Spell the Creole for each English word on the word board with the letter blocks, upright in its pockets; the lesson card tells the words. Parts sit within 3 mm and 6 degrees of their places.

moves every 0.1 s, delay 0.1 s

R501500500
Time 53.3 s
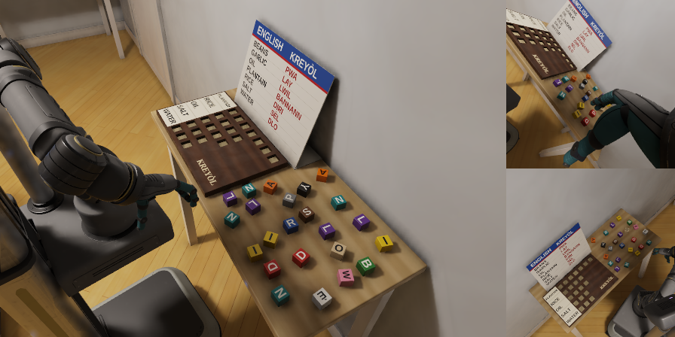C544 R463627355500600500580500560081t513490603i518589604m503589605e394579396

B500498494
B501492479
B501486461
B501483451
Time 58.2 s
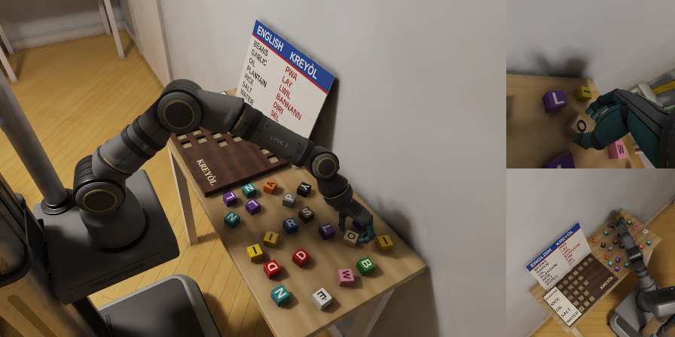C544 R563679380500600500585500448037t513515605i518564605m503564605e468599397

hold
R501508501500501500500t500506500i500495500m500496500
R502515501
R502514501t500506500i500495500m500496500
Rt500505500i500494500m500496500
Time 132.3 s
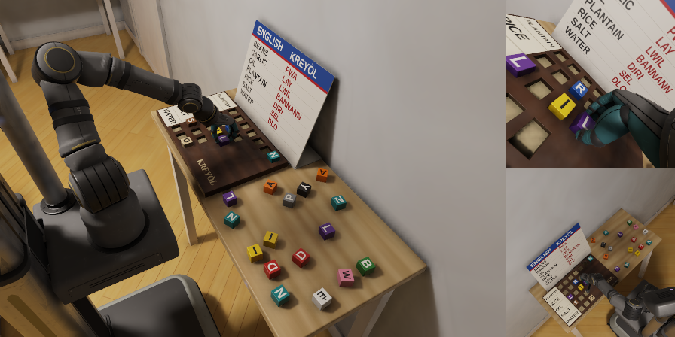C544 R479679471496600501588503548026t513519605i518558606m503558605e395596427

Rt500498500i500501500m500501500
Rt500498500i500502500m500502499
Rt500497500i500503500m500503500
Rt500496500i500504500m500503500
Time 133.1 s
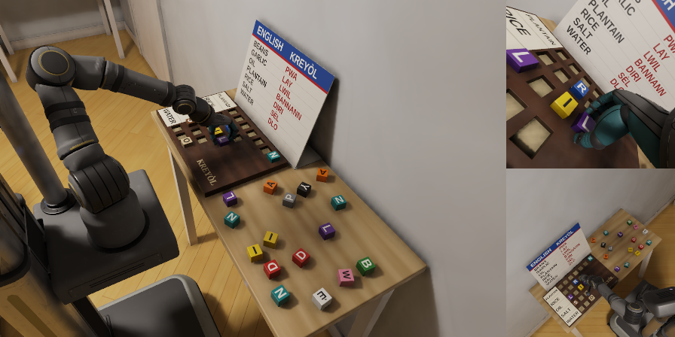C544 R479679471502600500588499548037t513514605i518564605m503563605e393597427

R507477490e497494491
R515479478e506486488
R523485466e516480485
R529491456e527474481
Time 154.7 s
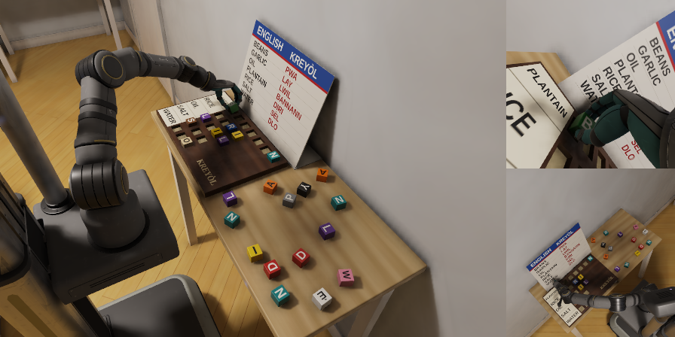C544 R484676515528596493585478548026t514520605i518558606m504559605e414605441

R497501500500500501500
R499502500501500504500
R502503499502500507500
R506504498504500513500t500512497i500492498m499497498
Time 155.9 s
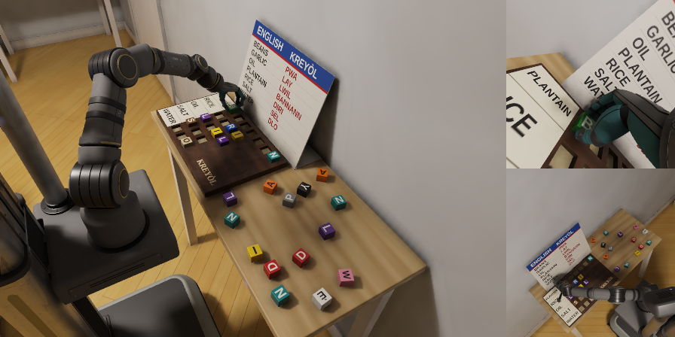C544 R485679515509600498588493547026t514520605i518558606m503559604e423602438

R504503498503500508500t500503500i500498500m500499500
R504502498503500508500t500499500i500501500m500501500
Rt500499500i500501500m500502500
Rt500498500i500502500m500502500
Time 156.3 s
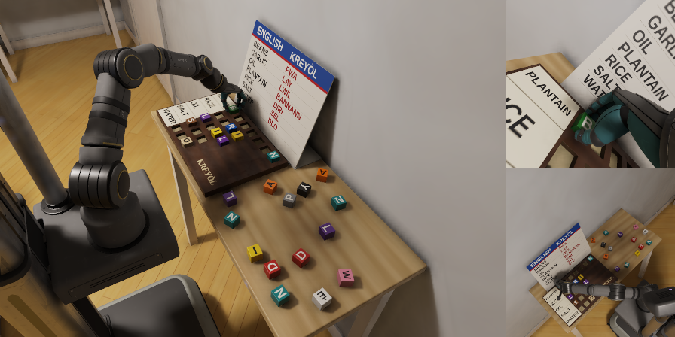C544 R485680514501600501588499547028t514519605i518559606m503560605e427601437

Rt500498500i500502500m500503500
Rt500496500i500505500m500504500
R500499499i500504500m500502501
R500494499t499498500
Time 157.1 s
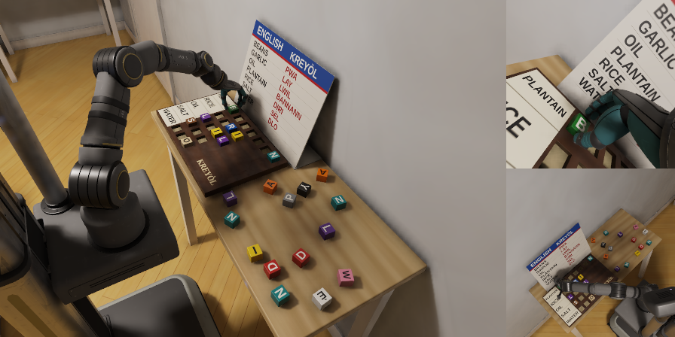C544 R486674512500600502589499546037t513514605i518564606m503563605e427598434

R521485460502511500500
R527491449502513500500
R529495445503514500500
R531498442503514500500
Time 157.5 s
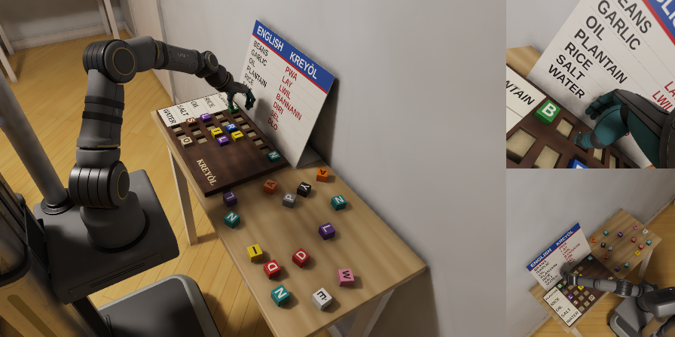C544 R495670496501600505595497532037t513514605i518564606m504564605e426591427

R531499441503515500500
R532499441502515500500
R531499442502515500500
R532500442503514500500
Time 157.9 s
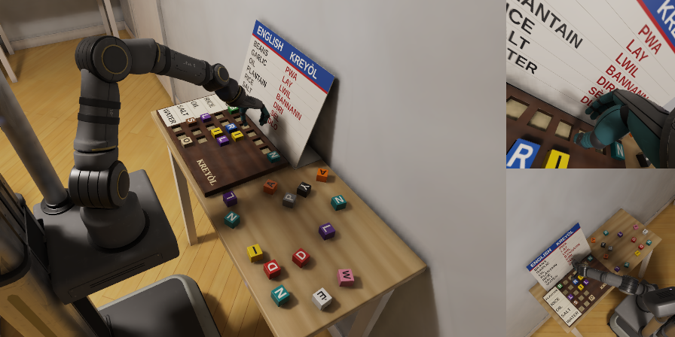C544 R505670477502600508599496516037t513514605i518564606m504564605e427587421

R532500442503514501500
R533500443503514501500
R533500443503515501500
R535500444503515501500
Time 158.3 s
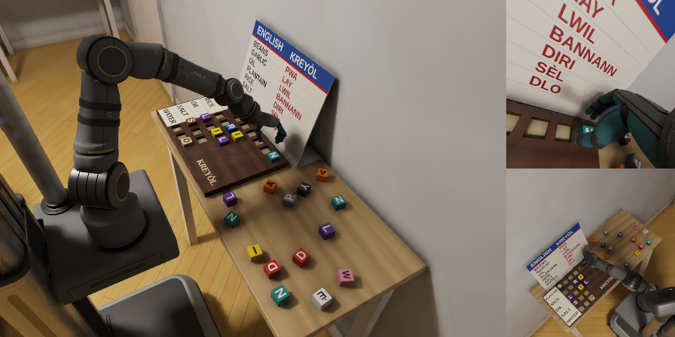C544 R517670454503599512600497496037t513514605i518564606m504564605e431584415

R537500446503515501500
R541499449503514501500
R544499454503513501500
R551500470502511501500
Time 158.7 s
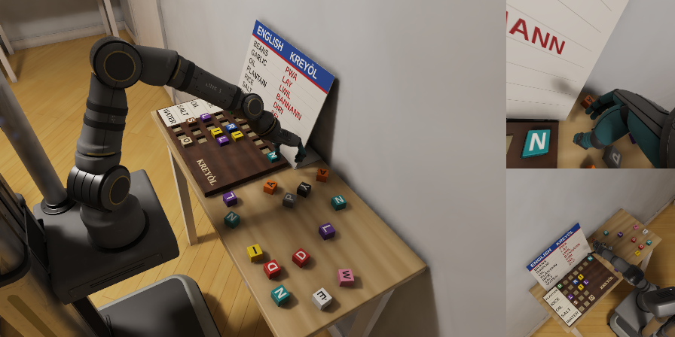C544 R532670435504599516598499478037t513514605i518564606m504564605e439584411

R554502488501508500500
R550509505501504500500
R541516513
R527520513
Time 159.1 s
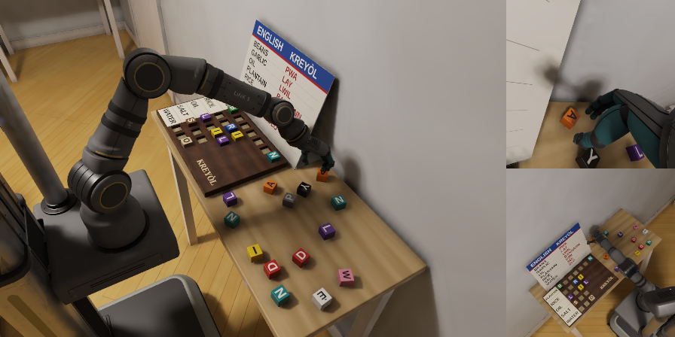C544 R550672433505599517596501471037t513514605i518564606m504564605e453593414

R514519508
R505513504
hold
R500502501
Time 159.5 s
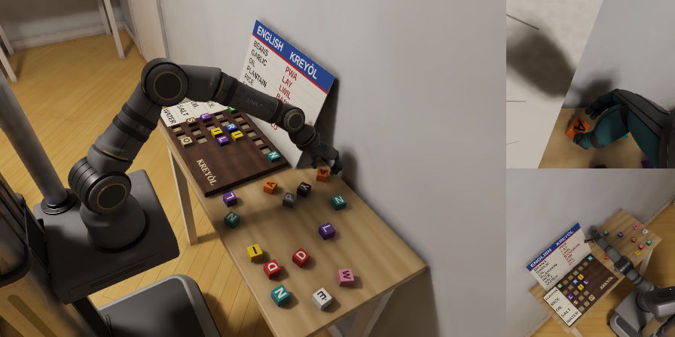C544 R553678435505598517596500471037t513514605i518564606m504564605e457597417

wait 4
R499500500
hold
hold
hold
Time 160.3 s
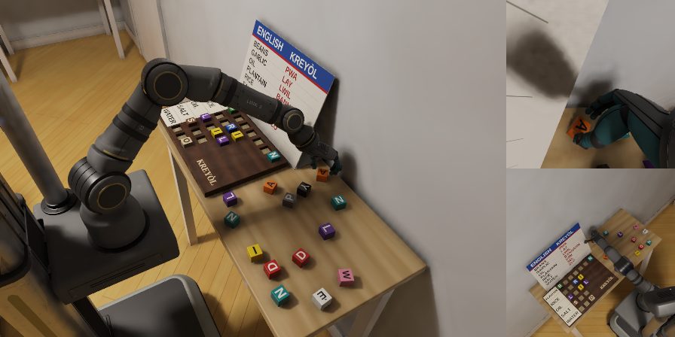C544 R553678436505598517596500471037t513514605i518564606m504564605e456597417

R500509500t500504500i500496500m500497500
R500516500t500506500i500494500m500495500
R500516500t500506500i500493500m500495500
Rt500506500i500493500m500495500
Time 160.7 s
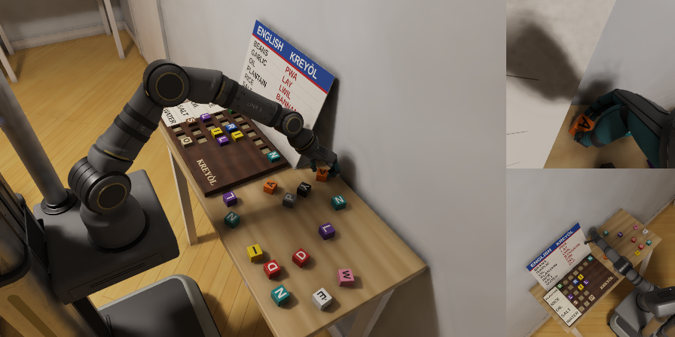C544 R553682436505598517596500471028t513519605i518559606m504560605e457599418

Rt500501500i500498500m500495500
Rt500505499i499496499m500499500
R500498500t501510498i499494498m500498499
R500495500t501514496i499492497m500498498
R500487499
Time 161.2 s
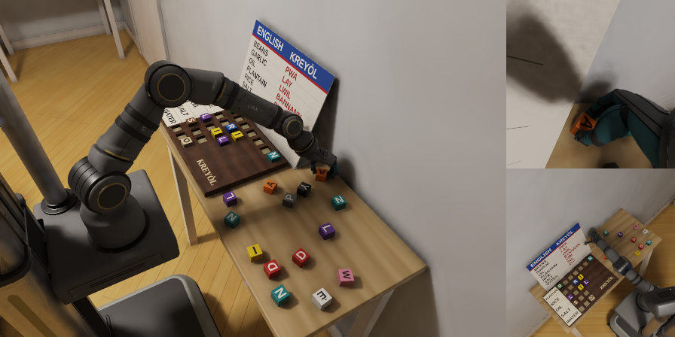C544 R553682436505598517596500471026t513519605i518557606m504558606e457599418

R500480499m500497499
R500476499t501512497i500491498
R500477500
R500484500
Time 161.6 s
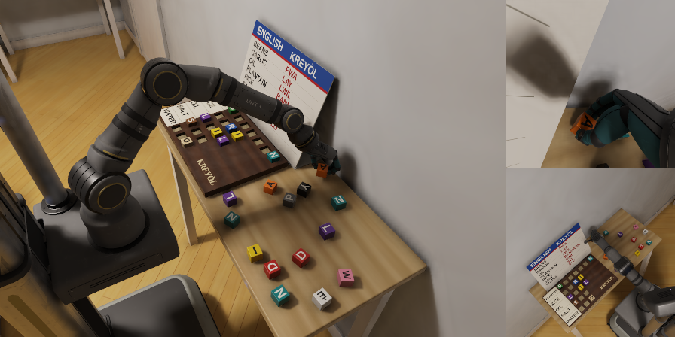C544 R553676436505598517596500471026t513520604i518558605m503559605e455596416

hold
hold
hold
R500492500499496500500
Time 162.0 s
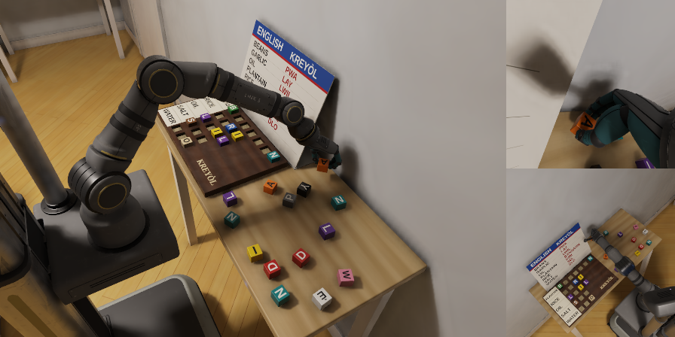C544 R553673436505598517596500471026t513520604i518558605m503559605e455595416

R500483500499491499500
R500473500500485498500
R498469500500481498500
R497467500500478498500
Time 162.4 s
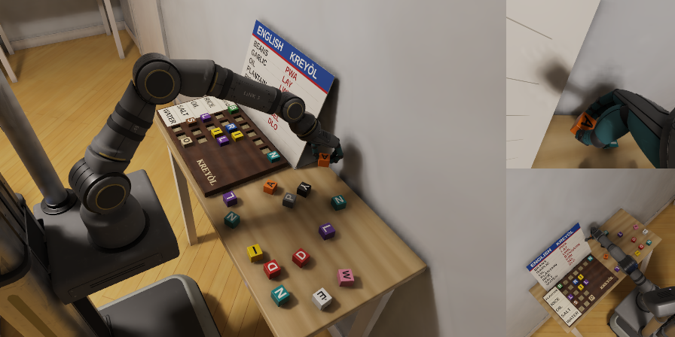C544 R552665436504599517599498487026t513520604i518558605m503559605e454591409

R495466501500477497500
R493466502500477497500
R490467504500477497500
R487470505500477497500
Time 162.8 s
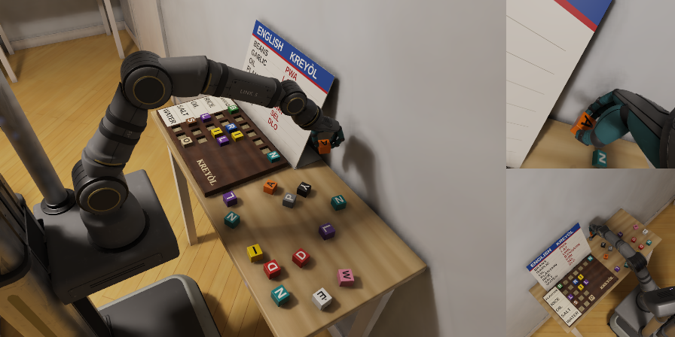C544 R550653437503598517599494516026t513520604i518558605m503559605e452586399

R484472507500477497500
R479477508500477498500
R475482510501478498500
R472488511501478498500
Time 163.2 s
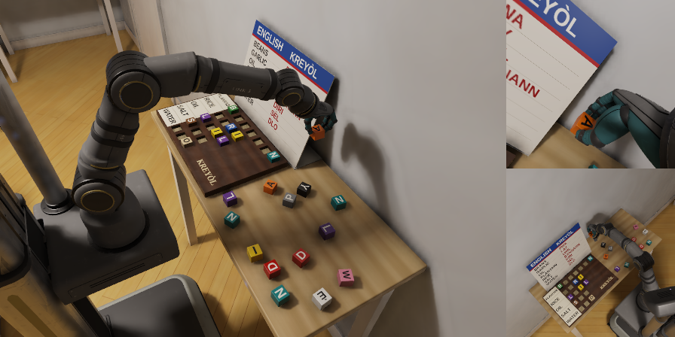C544 R543644440502598518590491543026t513520604i518558605m503559605e448583392

R471494512501477497500
R470497513500477497500t500511498m500496499
R470500513500477497500
R471499515500477498500
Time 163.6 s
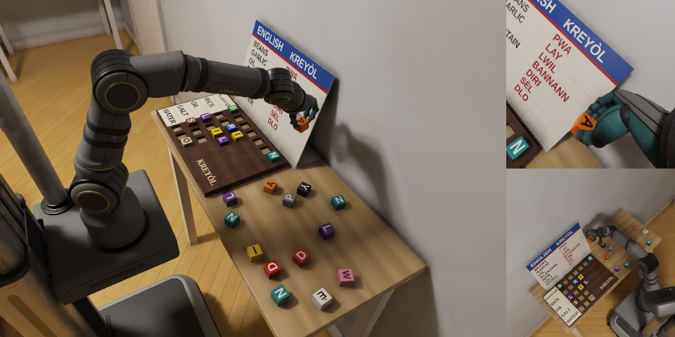C544 R531642445501598518574487566026t512520605i518557605m503558605e443581389

R472500517501477498500
R473500519501477498500
R474500520501477497500
R476500522501477497500
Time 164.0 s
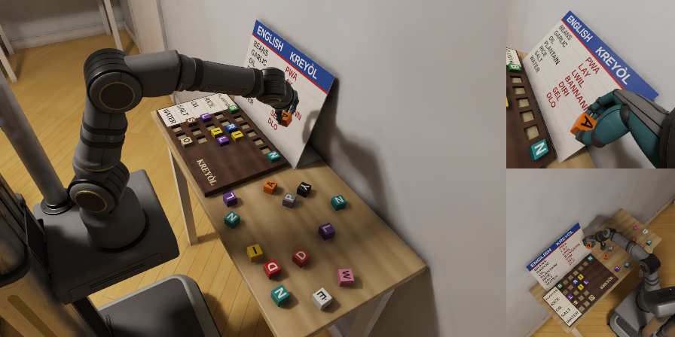C544 R521642452499598519551485585026t512519605i518557605m503558605e442580388

R477500524501478497500
R479501525501478497500
R481503526502478497500
R484509525502477498500
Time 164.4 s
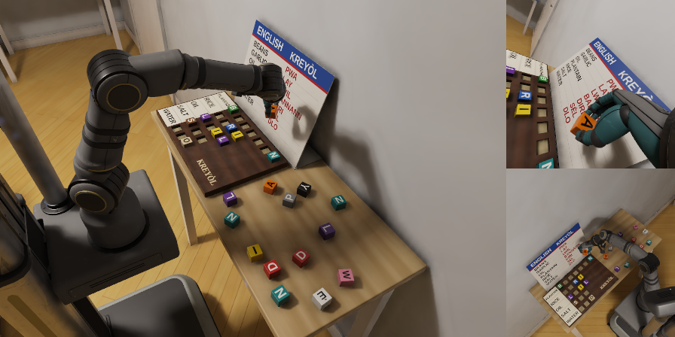C544 R513643461498598519525482595026t512519605i518557605m503558605e445581389

R486516523502477497500
R489523519501478497500
R491527514501478497500
R493530510502478497500
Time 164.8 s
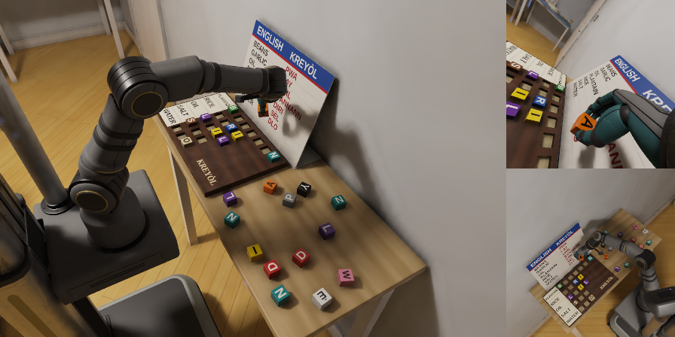C544 R509650468495598520496480598026t512519605i518557605m503558605e454586390

R495532508502478497500
R497533505502478496500t502512497i500492498
R498533503502478496500
R499533502502480497500
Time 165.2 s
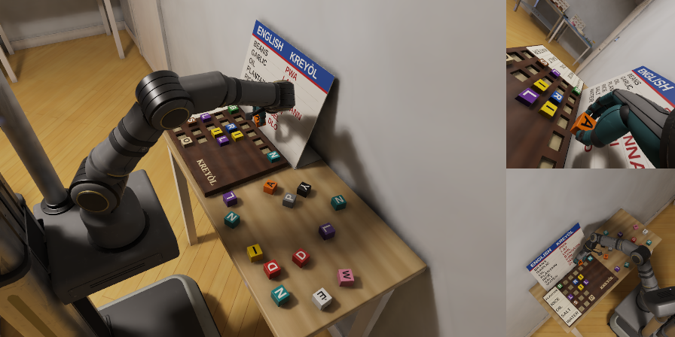C544 R507662471494598521468479592026t512520605i518557605m503558605e464594392

R499532501501484498500
R500529500501490499500
R500523500
R500514500500499499500
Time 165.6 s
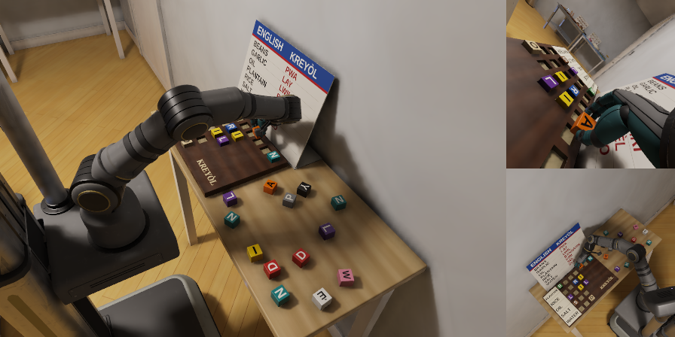C544 R507673471493597521454478586026t512520604i518557605m503558605e471602394

hold
hold
hold
R501492499
R501485499
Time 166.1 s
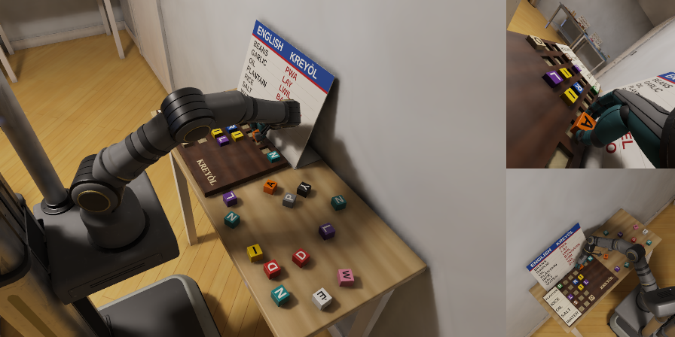C544 R507674471493598521453479586026t512520604i518557605m503558605e471602394

R503486495
R504495492
R504506493
R502512496500499500500
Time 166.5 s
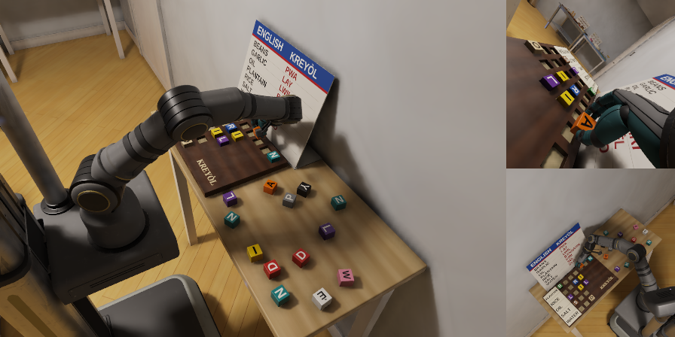C544 R508671470494598521454479586026t512520604i518557605m503558605e470601393

R500511499
R500506500
hold
hold
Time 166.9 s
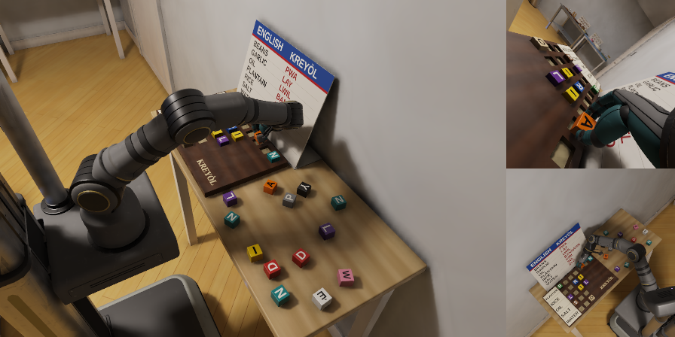C544 R508674469493598521453479586026t512520604i518557605m503558605e471602393

hold
R500492499
R499485500
R497487504
R496495508500501501500
